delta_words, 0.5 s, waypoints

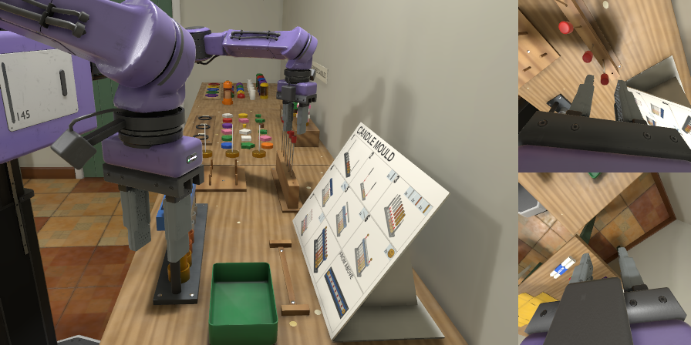R -108 243 413, 0 100 0, 91 0 -41, 42. L 101 280 1084, 0 100 0, 76 0 -65, 34. Base. Camera 498, 1 35 94, 100 -2 0

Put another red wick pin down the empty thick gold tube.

R right 0 L right 1 down 29 near 1 close 10 B500500500
